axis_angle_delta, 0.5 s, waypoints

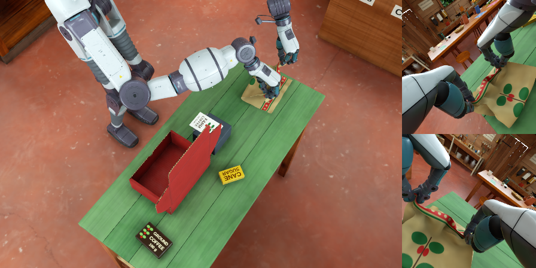R 779 127 64, 3 0 -100, 99 14 3, 0, tips 21 55 150, 30 65 154, 5 68 154. L 759 294 88, 0 1 -100, -94 35 1, 0, tips 20 -48 153, 30 -65 155, 7 -64 154. Base. Camera 1159 -896 1565, -28 40 -87, 81 58 0

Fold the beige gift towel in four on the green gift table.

right position: 0.9 -1.1 6.3; thumb: 0.4 2.1 -0.9; index: -0.1 -1.8 -0.8; middle: 0.1 -0.9 -0.4
left position: 1.5 -1.0 4.4; rotation: -0.04 0.03 1.00 1.3; thumb: 0.5 -3.4 -1.5; index: -0.2 2.3 -1.0; middle: 0.0 1.0 -0.6
base: 0.0 0.0 0.0
